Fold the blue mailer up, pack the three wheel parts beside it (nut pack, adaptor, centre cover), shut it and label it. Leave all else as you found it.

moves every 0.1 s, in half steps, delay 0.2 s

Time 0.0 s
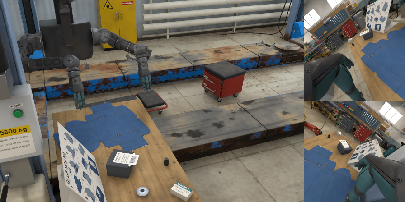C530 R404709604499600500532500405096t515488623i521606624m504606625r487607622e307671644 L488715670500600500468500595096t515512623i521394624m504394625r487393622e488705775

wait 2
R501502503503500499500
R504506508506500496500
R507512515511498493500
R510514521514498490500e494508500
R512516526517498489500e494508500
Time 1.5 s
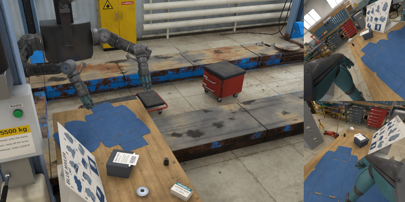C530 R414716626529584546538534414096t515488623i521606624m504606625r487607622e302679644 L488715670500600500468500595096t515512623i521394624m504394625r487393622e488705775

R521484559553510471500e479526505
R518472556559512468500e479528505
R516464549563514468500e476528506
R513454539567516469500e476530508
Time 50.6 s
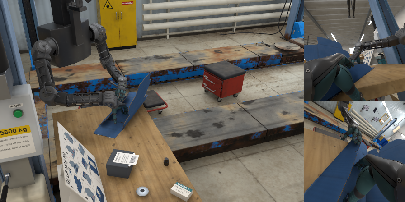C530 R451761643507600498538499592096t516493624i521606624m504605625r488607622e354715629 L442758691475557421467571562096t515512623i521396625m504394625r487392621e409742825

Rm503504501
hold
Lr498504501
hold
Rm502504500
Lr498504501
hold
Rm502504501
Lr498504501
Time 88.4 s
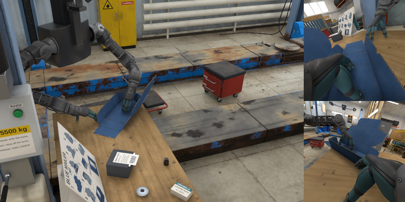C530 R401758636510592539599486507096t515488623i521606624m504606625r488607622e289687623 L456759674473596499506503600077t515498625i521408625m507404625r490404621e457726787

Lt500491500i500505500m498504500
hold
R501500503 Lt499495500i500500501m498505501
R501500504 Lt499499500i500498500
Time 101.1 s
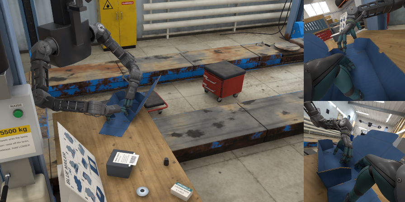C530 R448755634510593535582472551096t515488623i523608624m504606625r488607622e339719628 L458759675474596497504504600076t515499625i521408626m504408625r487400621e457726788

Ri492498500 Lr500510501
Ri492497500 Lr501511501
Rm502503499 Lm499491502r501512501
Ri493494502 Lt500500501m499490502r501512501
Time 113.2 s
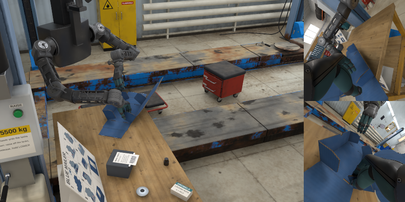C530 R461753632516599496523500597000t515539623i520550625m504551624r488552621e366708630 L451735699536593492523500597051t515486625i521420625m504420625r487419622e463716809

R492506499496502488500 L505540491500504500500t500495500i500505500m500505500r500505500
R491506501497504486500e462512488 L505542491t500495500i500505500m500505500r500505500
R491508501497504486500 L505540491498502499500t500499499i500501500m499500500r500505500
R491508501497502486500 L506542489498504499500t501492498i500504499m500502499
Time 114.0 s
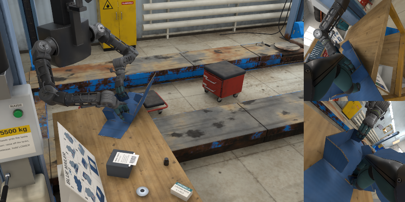C530 R459755632534593491526500597000t515539623i520550625m504551624r488552621e352713628 L453748696536593490526500596030t515475624i521430625m504431625r487431622e460720810

R492514505497500486500 Lt500495500i500505500m500505500r500505500
R492516505497500486500 Lt500495500i500506500m500505500r500505500
R494516504498500489500 Lt500496500i500505500m500505500r500506500
R495516502498500493500 Lt500496500i500505500m500505500r500506500
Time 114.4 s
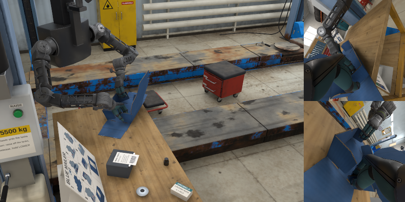C530 R458757633545589488526500597000t516538623i522550625m504551624r488551620e346717628 L453748695536593490526500596020t515471624i521436625m504435625r487437622e460720810

R497514501498500495500 Lt500495500i500506500m500505500r500506500
R500512500t502527487m501494498r500499500 Li500505500m500505500r500506500
R500512500 L504502499501500504500t499495500i500506500m500505500r500506500
R500510500501500503500 L512504496504500512500t499495500i500506500m500505500
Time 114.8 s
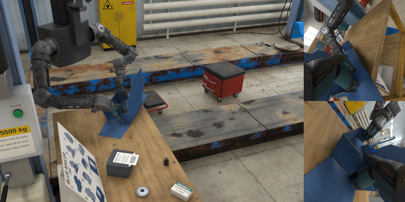C530 R457759633549586487526500597000t516538623i522550625m504551623r488551620e343718629 L453748695536593490526500596009t516466625i521442626m504441625r487445622e460720810

L519504494505500517500t500495500i500506500m500505500
L520506492505500517500t500498500m500505500
L517510494506500519500t501488495i499508496m500502498r500503500
L517512494506500519500t503476489i499514493m501504496
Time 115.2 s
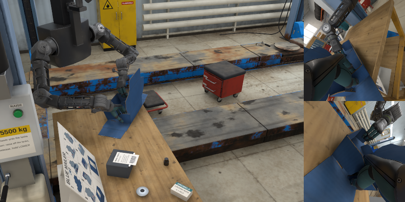C530 R457760633549586487526500597000t516539623i522550625m504551624r488552621e343718629 L456750694526596493526500596001t515463625i521446626m504447626r487449622e462719809

L517514495503500514500t504468483i499518490m501506495
L510514497502500511500t504470485r501505497
L503512499m500507497r502507496
L500508500t504472486i501518492
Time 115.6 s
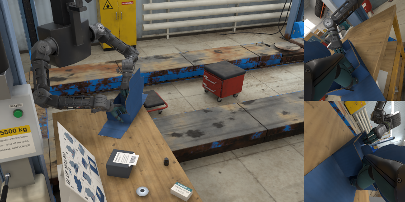C530 R457760633549586487526500597000t516538623i522550625m504551624r488552621e343718629 L459752693514599496527500596000t515459623i518447625m505448624r487449623e463718807

hold
Lr501506497
hold
R499508504499500497500
R497508503494502487500
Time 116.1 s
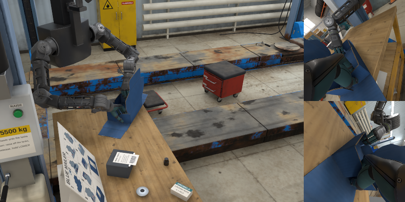C530 R457760633549586487526500597000t516538623i522550625m504551624r488552621e343718629 L459753693513599496527501596000t515460624i521448625m504448624r488450622e462718807

R495510502490502479500
R495510502489502477500t501527487i497478488m500495498r500497499
R495512502489502477500i497480490
R495512502489502477500
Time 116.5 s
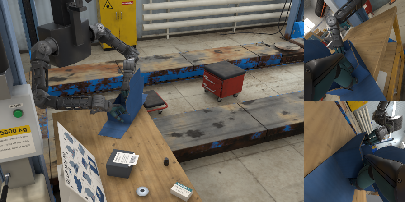C530 R457760633559579482527501596000t516538623i522550625m504551625r488552621e336721630 L459753693513599496527501596000t515460624i521448625m504448624r487450622e462718807

R496510501492500482500
R497510501
Ri497478488m501494497
hold
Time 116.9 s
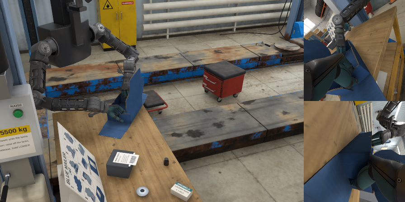C530 R457760634569569477528503596000t515538624i522550625m503551625r488551621e331723631 L459753693513599496526501596000t515460624i521447625m504448624r487450622e462718807

R497510501499500497500
hold
Lm501505497r501507496
Lt502485494i499509496m500503499r501503498
R497510501498498493500 L496504501t500499500i500501500m499500500r501500500
L496502501t500502500i500498500m499498500r500497500
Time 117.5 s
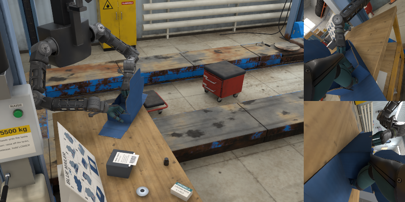C530 R457760634568569477529503596000t515538624i521550625m504551625r488551621e331723631 L459753693513599496527501596000t515460624i521447625m504448624r487450622e462718807

R497510501498500493500 Lt500504500i500496500m500496500r500496500
L497500503t500510500i500488500m500491500r499484500
L497498503t500514500i500485500m501487501r500486500
R497512501498498495500 L499480502t500511500i500488500m500488501
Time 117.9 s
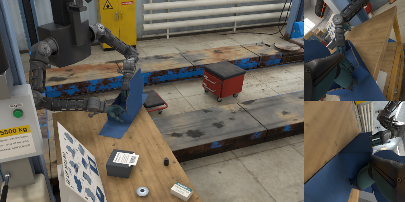C530 R457759634569568477529503596000t515538624i521549625m504551625r488551621e331723631 L459753693513599496527500596007t515465624i521443625m504444624r488444622e462718807

L499450502t500507500i500493500m500490501r500492500
L501436504t500506500i500494500m500492500r500491500
L502442507r500493500
L503460516502498507500t500506500i500494500m500494500r500493500
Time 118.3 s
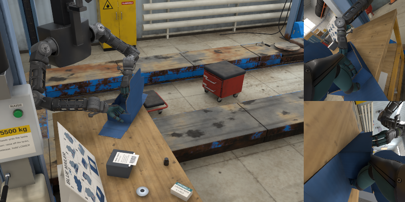C530 R457760634569568477529504596000t515538624i521549625m504551625r488551621e331723631 L459744694514599496527500596032t515477624i521430625m504430625r487430622e465716806

L508478531503496516500m500496500
L511490551504494523500t500506500i500495500m500494500r500494500
L516494572505494527500r500496500
L522500585507494532500t500505500i500495500m500495500r500495500
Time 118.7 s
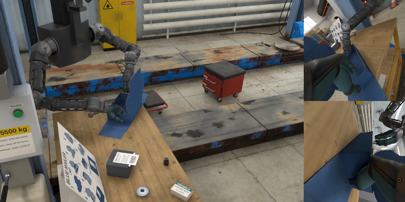C530 R457760633569568477529504596000t515538624i521549625m504551625r488551621e331723631 L460738700504600498524501597044t515483624i521424625m504424625r487423622e466713811

L526512591508494541500
L529526589508492548500t500505500i500495500m500495500r500495500
L530538588509490550500i500496500
L528542581510488553500t500506500i500495500m500495500r500495500
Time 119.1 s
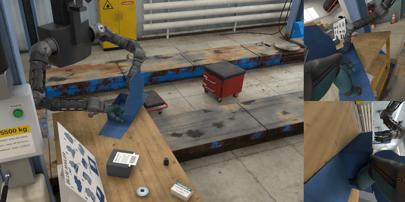C530 R457760634569568477529504596000t515538624i521549625m504551625r488551621e331723631 L465740719475597502519502598054t515488624i521419625m504419625r487418622e462707827

L524540573508486554500
L523540572506486553500t500505500i500495500m500495500r500495500
L523540577506486553500
L521546565504486553500i500498500m500498500r500498500
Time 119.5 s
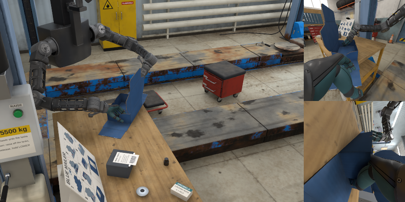C530 R457760633569568477529504596000t515538624i521549625m504551625r488551621e331723631 L470748736438579503508502600065t515493624i521413625m504413625r487413622e458707835

L512558543502486552500
L504572523503486550500t501495500i500501500m500501500r500502500
L500586513503486550500t501490500i500504500m500502500
L499572508503488537500t500496500i500501500m500501500
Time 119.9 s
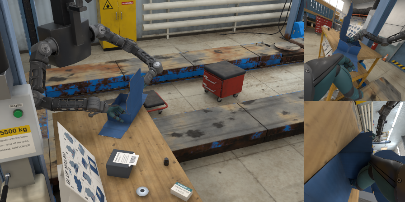C530 R457760634569568477529504596000t515538624i521549625m504551625r488551621e331723631 L472759746413549496496501600068t515495624i521411626m504411625r487411622e454714833

L497536503502494518500t500502500i500501500m500501500
hold
hold
hold
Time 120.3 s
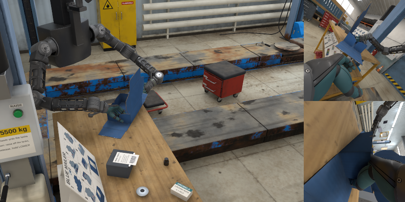C530 R457760634569568477529504596000t515538624i521549625m504551625r488551621e331723631 L472768747406532492491499600064t515492624i521413626m504413625r487412622e452720827

L491502471499494521500t500496500i500501500m500501500r500502500e503512474
L484504445498488542500t500491500i500504500m500502500r500503500e495530449
L483504447498488546500t500496500i500501500m500501500e488536451
L488496464497488537500t500502500i500501500m500502500r500501500
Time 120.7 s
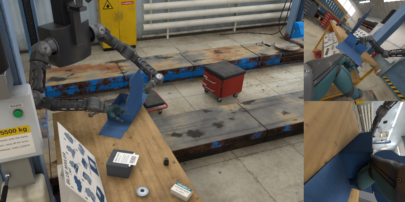C530 R457760634569568477529504596000t515538624i521549625m504551625r488551621e331723631 L471767740402518487487498599061t515490624i521414626m504414625r487414622e452723821

L495470483498492512500m500501500
L499444496498496487500t500504500i500499500m501500500r500499500
L501426498499498474500m500499500
L499418496500500472500t500502500i500498500m500498500r500498500
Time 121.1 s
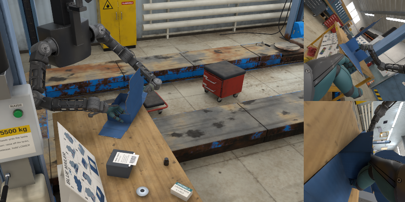C530 R457760633569568477529504596000t515538624i521549625m504551625r488551621e331723631 L469761735402507482481498598061t515491624i521415626m504415625r487415622e451725822

Rt501528487i498478488m501496498 L497420490498502470500t500502500i500498500
L494426481498506465500t500503500i501497500m500498500r500497500e520458527
L490432469499506463500i501497500
Rm500498499r500499500 L487438459500506464500t500503500i501496500m500497500r500497500
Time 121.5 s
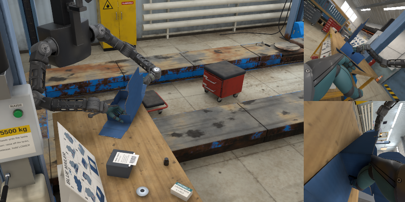C530 R457760633570567477528503596000t515537624i520549625m505550624r488549620e331723631 L469745732406530483484503599065t515493624i521413626m504413625r487413622e454716831

L484446451501506462500i501496499m500498500
L483454449499506461500t500503500i500495499m500497500r500498500
L481460446499506461500
L479466441499506463500t500503500i500495500m500497500r500498500
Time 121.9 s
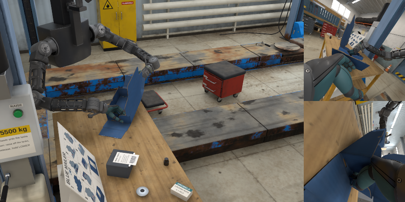C530 R457759633571567477528503596000t515536624i520549625m505549624r488548620e330723632 L466734722418556487489507599071t515496624i521410625m504411625r487410622e458711830

Rm499500500r500499500 L479472435499506463500
L480478437500504464500i500501500m500497500
L487486461499502478500
L494496487498502493500m501497500
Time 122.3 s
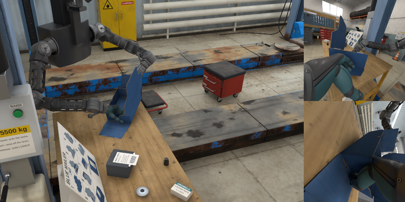C530 R457760633570567477528503596000t515536624i520549625m504549624r488548620e330723632 L462728709436576490495509599076t515498624i521406625m504409625r487408622e464710821

hold
hold
hold
hold
L511512529490496503500t500499500i500501501m500499500
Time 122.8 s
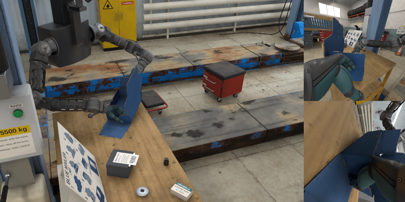C530 R457760633570567477528503596000t515536624i520549625m504549624r488547620e330723631 L462728707438578490497510599076t515499624i521408625m504408625r487408622e464710820

L517522557481492506500i500502501r500501500
L514532571478492509500m500501500
L510536565478492509500t500498500i499500500m499500500e457492570
L504544559478492509500t500494501i500502500m500502500
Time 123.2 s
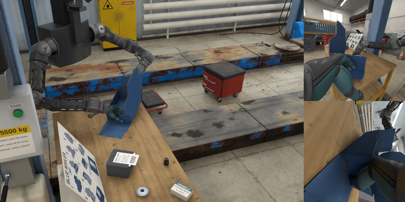C530 R457760634570567477528503596000t515536624i520549625m504550624r488548620e330723631 L464731717436574478491521597075t515498624i521409626m504407625r487409622e458710832

Rt501529486m501499499r501498499 L498548557479492505500t501489501i500504500m500503500
L499546555489496496500i500505500
L502538552496502488500t500504500i500499500m500501500
L505522534500502489500
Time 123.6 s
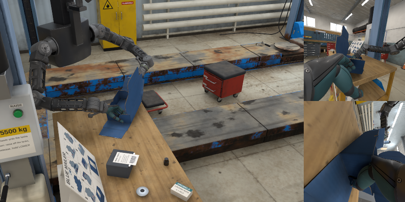C530 R457760634570567476529504596000t514537624i520549625m504550624r488548620e331723631 L465741728436568465486534593063t516489625i521413626m504410625r487409622e449709844

hold
Lt500503499
hold
hold
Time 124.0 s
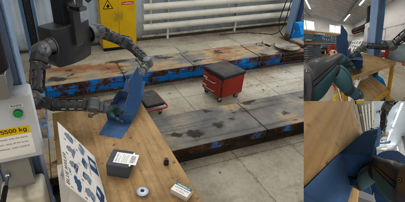C530 R457760634570568476529504596000t514537624i520549625m505550624r488548620e330723631 L466744733439571465488535593071t515497625i521410626m504410625r487409622e447707846

R499508502492496499500m500499500
R499508502483496500500
R499508502480496501500
R499508502482494502500
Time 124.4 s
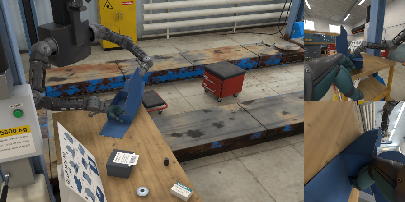C530 R457760634569567473528510596000t515537624i520549625m505550624r489548620e331722631 L466744733439571465488535593072t515497624i521410626m504410625r487409622e447707846

R499508502487496500500
hold
hold
R499508497499498497500
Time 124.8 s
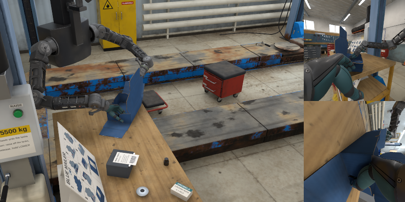C530 R457760634568566468526519595000t515537624i520549625m505550624r489547620e332721630 L466744733439571465488535593072t515497624i521410626m504410625r487409622e447707846

L497496497501502498500
L488478481502506488500
L480458463504510478500i500499500m500499500
Rm500500501 L483452449503510475500
L488454440502508477500t500501500i500499500m500497500r500499500
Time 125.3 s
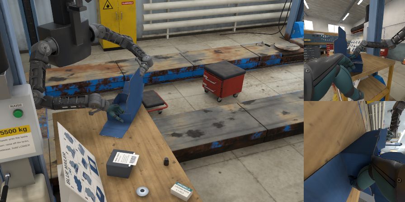C530 R457760634568566468526519595000t515537624i520549625m505550624r489547620e332721630 L464741730442575468493535594072t515497624i521410626m504410625r487409622e450706845

L490464435502508477500
L489474432503508475500t500502500i500498499m500496499r500498500
L486482429504508476500
Rm500499499r500498499 L484488428504508476500t500503500i500497500m500496500r500498500
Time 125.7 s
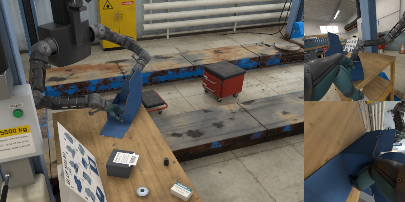C530 R457760634568566469526519595000t515537624i520549625m505551626r489547620e332721630 L462732717455585473505533594074t515497624i521409626m504409625r487408622e457709834

L486500427503508474500m500496500
L489512430504508472500t500499500i500501500m500499500r500501500
L495522438506506472500
L500530449506504477500t500495500i500505500m500503500r500504500
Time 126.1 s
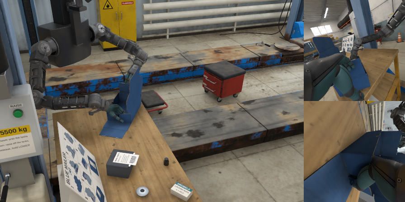C530 R457760634568566469526519595000t515537624i520549625m504550625r488547620e332721630 L460731701471593479517527595079t515500624i521406625m504406625r487406622e463713818

L500536460506506479500t500493501
L503538469505506481500t500486501i500507501m500505501
L502526482504502489500t500499500i500501500m500500501
L499510496501500496500t500503500
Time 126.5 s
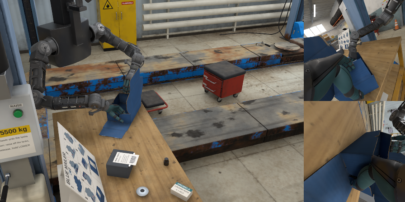C530 R457760634568566468526519595000t515537624i520549625m504550625r488547620e332721630 L460738691487598484526519595068t515494625i521411625m504411625r487410622e465715807

L499502502t500507499
Lm499498501
hold
L500504500501500498500t500499500m499500500r500503500
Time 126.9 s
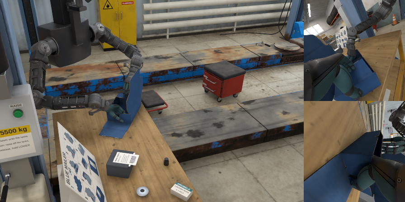C530 R457760634568566468526519595000t515537624i520549625m504550625r488547620e332721630 L461740690490598485527518595068t515495625i521411625m505412625r487410622e465715807

L503510492503502492500t500494500i500503500m500502499
L505516487504504489500t501488500i500506500m500504499r500505500
L505520485505504487500t501479499i500512500m500507500
L507520488504502484500t501478497i500514499m500508500r500505500
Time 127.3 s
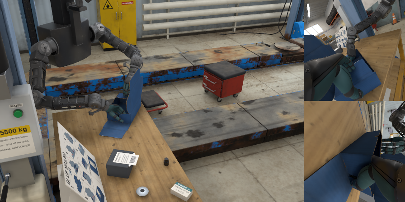C530 R457760634568566468526519595000t515537624i520549625m504550625r488547620e332721630 L461741689494599486528516595064t515492624i521413625m504413625r487413622e465715805

L507522492504502484500t501480496i499515498m500510499
L506524496503500486500t499506501i500502500m500503501r500505500
Rt502529487i499480489m500494496r500499500 L504528495502494488500t499502501m500498501r500508500
L506532496502490490500t499499501i500499501m500497501
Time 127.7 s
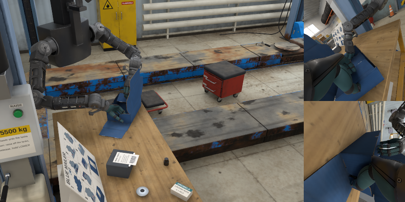C530 R457760634568566468526519595000t515537624i520549625m504550625r488547620e332721630 L464745687504599488531510594036t517476623i521426624m504423624r487418622e465715802

L506530500503488492500t500495499
Ri498479489m500497498r500498499 L509526505503490492500t500493499i500505500m500502500r500503500
L509522505502494490500i500506499
L509520505502498490500r500502500
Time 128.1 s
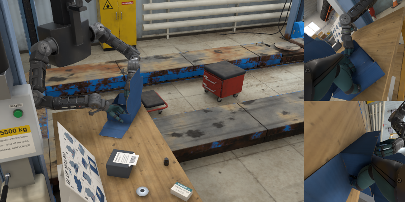C530 R457760634568566468526519595000t515536624i520549625m504549624r488547620e332721630 L465751686512599490525506597041t516478624i521423625m504421625r487425622e464717803

Ri498481490 L509518505502500490500i500505499m500502499r500502500e502498505
L511518506500500489500t500497500e502498507
L510516508499500485500t500497499
Ri498480489 L507514509501500481500m500501500r500501500
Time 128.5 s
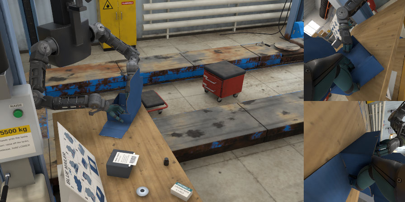C530 R457760634569565468526519595000t516536624i521549625m504549623r488546620e331721630 L468755687519598491524504597034t516474624i521426625m504423625r487428622e464717804

L505512510499500478500t500497499i499504500m500502500r500502500
L505512510499500478500t500497500
L507510509503500475500t500496500i499505500m500502500
L511506506505500474500t500496499i500507499r500503499
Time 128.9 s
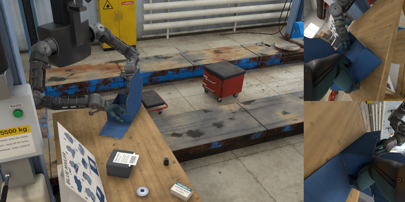C530 R457760634569566468526519595000t516537624i521549625m504549623r488546620e332721630 L470757688533594490525502597030t516471623i521426625m504425624r487429622e463718806

L511504506504500482500t500496499i500509499m500502500
Lt500495499i500511499m500503500
Lt500495499m500503500
Rt500529486m501498499 Lt500494498i500512498m500503499r500502500
